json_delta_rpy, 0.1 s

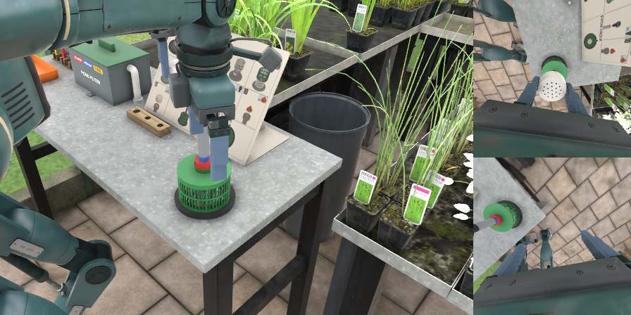R 397 -273 1077, 0 0 -100, 0 -100 0, 110. L 418 -1 1081, 0 0 -100, 100 9 0, 50. Base. Camera 275 -745 1409, 27 77 -58, 95 -32 2

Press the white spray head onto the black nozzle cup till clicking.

{"left": {"position": {"x": 7.6, "y": -14.5, "z": -4.2}, "grip": 0.36}}
